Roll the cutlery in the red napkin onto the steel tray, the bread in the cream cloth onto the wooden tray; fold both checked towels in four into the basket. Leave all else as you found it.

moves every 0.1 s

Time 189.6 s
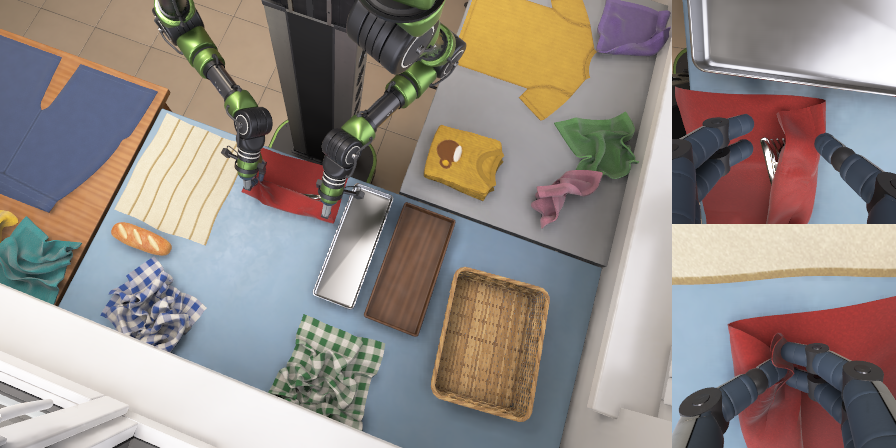C577 R445809357499600496536504593000t500494642i512506644m488507644e402747445 L502799337499600500468500405050t500534646i512467647m488467647e568736415

R499491504
R500493506
R501494507
R501496509
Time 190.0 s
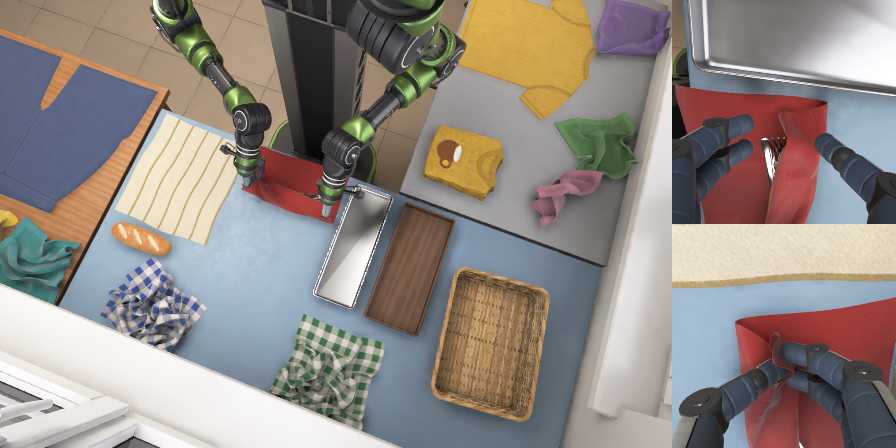C577 R445807358499600497536504593000t500494642i512506644m488507644e400746446 L502799337499600500468500405050t500534646i512467647m488467647e568736415

R501496510
R502497511
R502498512
R502498511
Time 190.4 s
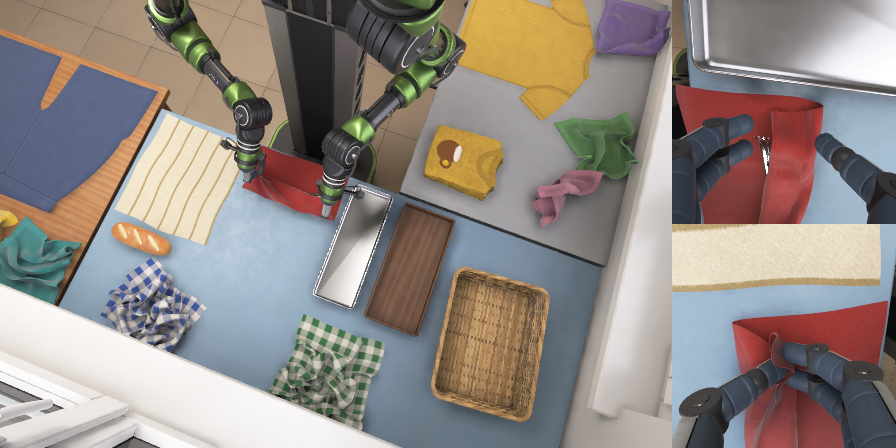C577 R445806362499600496536504593000t500494642i512506644m488507644e397745446 L502799337499600500468500405050t500534646i512467647m488467647e568736415

R502499510
R502499508
hold
R501499503
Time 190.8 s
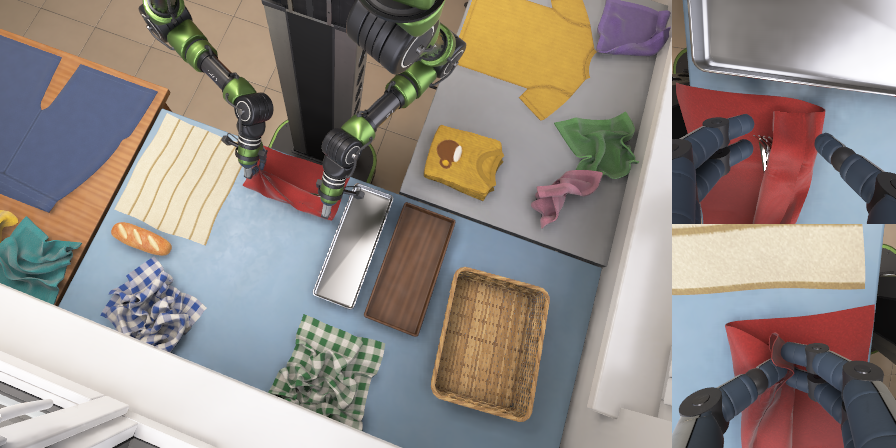C577 R446806364499600496536504593000t500494642i512506644m488507644e394744446 L502799337499600500468500405050t500534646i512467647m488467647e568736415

hold
hold
hold
R500501501498500501500
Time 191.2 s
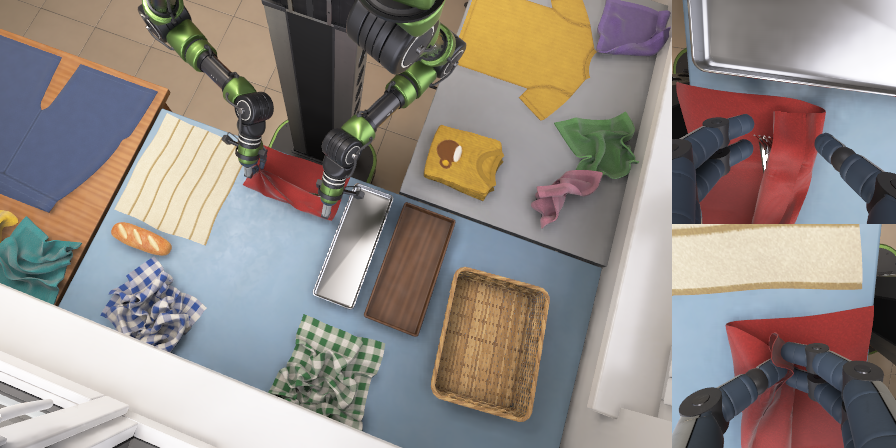C577 R446806365499600497536504593000t500494642i512506644m488507644e394744445 L502799337499600500468500405050t500534646i512467647m488467647e568736415

R500502501495500502500
R500504501490499504500
R500505501487499505500
R500506501484500506500
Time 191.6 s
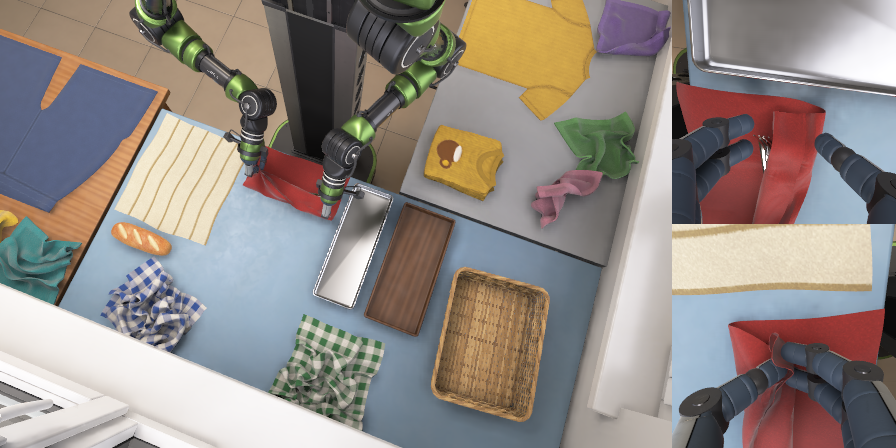C577 R446807365495599489535512593000t500494642i512506644m488507644e389743443 L502799337499600500468500405050t500534646i512467647m488467647e568736415

R501506500483500506500
R501506500483500506500
R501506500483500506500
R501505501485500505500
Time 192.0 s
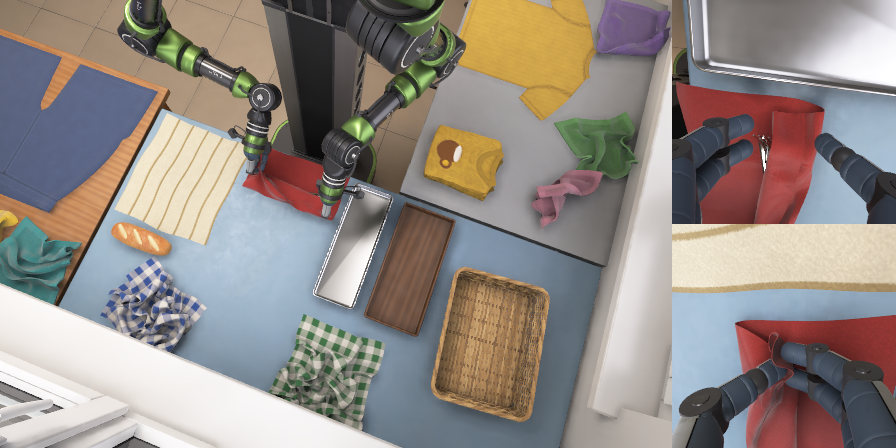C577 R446809365488594469534534588000t500494642i512506644m488507644e383743434 L502799337499600500468500405050t500534646i512467647m488467647e568736415

R501504501488500504500
R502502502t500502499i500497499m500497499
R502500502496500502500t500496502i500504501m500503501
Rt500491503i500507502m500507502
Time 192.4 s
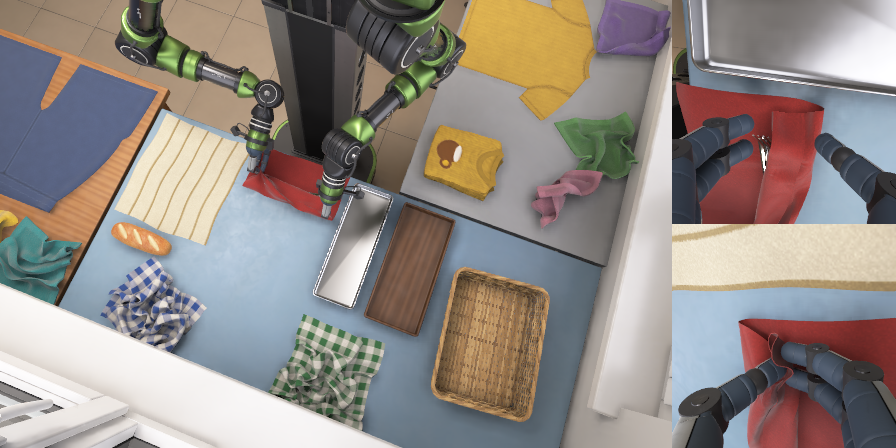C577 R446809365485591461533542585000t500493643i512507645m488507645e381743427 L502799337499600500468500405050t500534646i512467647m488467647e568736415

R501499503t500489503i500510502m500510502
R501500503t500491502
R501500503t500494501i500506501
R501500503t500495500i500505500m500504500
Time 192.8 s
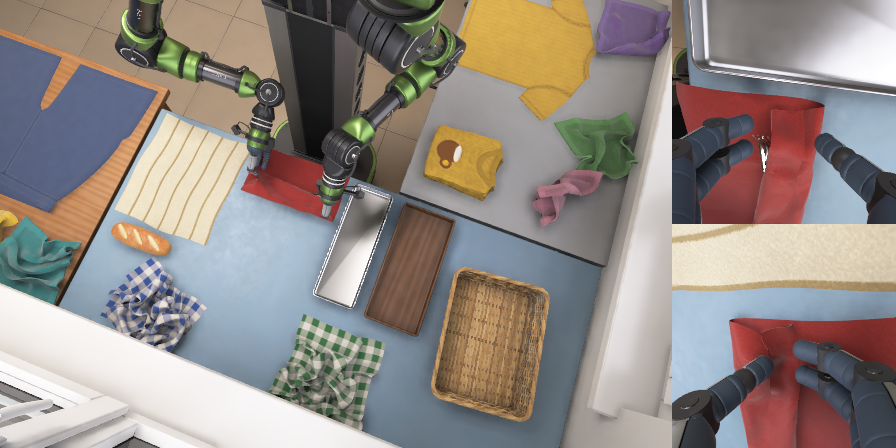C577 R446809366485591460532542585017t500482645i512516647m488516646e381744426 L502799337499600500468500405050t500534646i512467647m488467647e568736415

R501499503t500496500i500504500m500504500
R501499503t500496500i500505500m500505500
R501499503501500500500t500496500i500504500m500505500
R501497502503500499500i500503500
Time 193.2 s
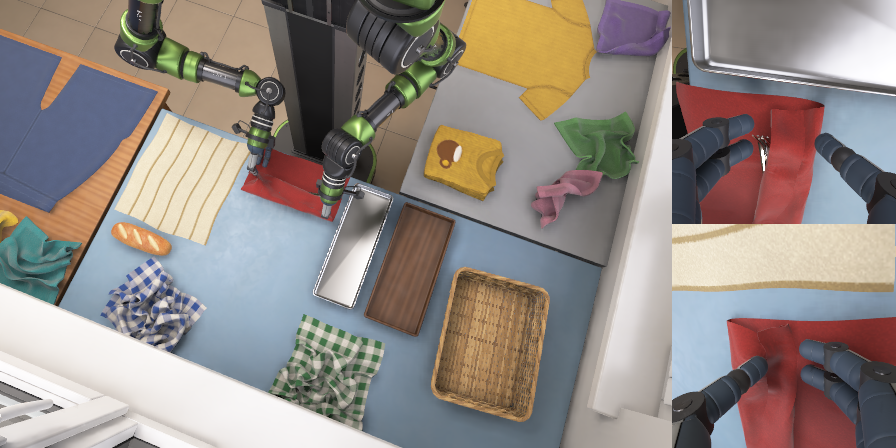C577 R447809367485591461532542585026t500478645i512521647m488521646e380744425 L502799337499600500468500405050t500534646i512467647m488467647e568736415

R501494502505500498500i500502500
R500490500508500497500
R500487500511500496500
R499485499514500495500
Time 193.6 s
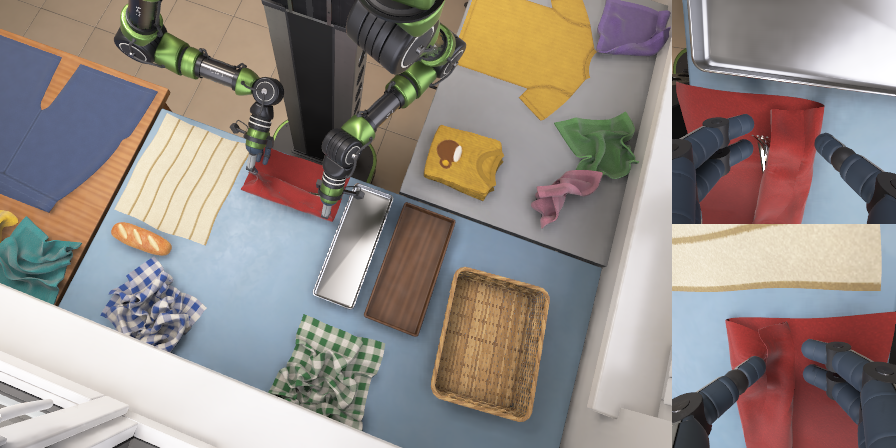C577 R447806367488594469534533588029t500476645i512523647m488523646e380743429 L502799337499600500468500405050t500534646i512467647m488467647e568736415

R499484499514500494500
R500486498512500495500
R500488499510499496500
R500492499
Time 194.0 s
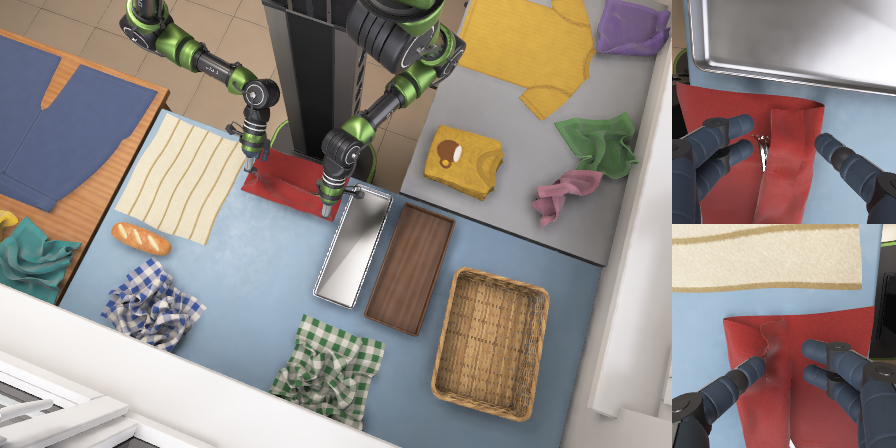C577 R447802367493598482535519592030t500476645i512523647m488523646e384742438 L502799337499600500468500405050t500534646i512467647m488467647e568736415

hold
R500499500501500499500
hold
R500500500
hold
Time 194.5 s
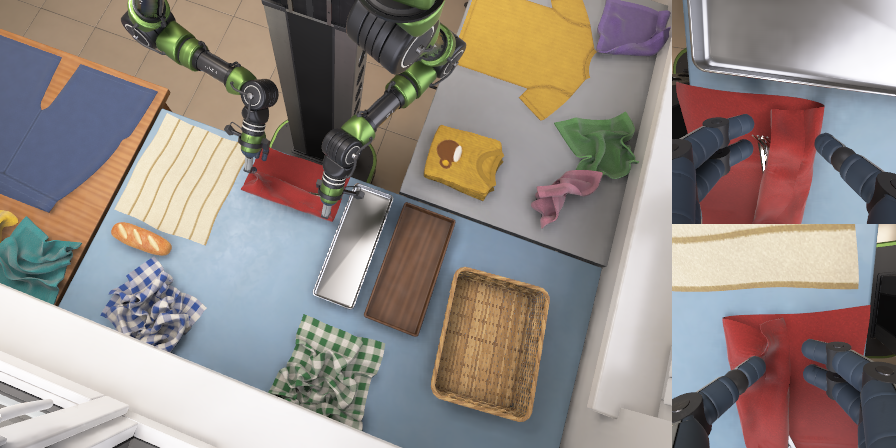C577 R447801367494599484535517592030t500476645i512523647m488523646e385742439 L502799337499600500468500405050t500534646i512467647m488467647e568736415

hold
R500500499 L500500499
R499500498 L499500498 B498500500
R498500497 L498500497 B497500500
R498499496 L498500496 B496501500
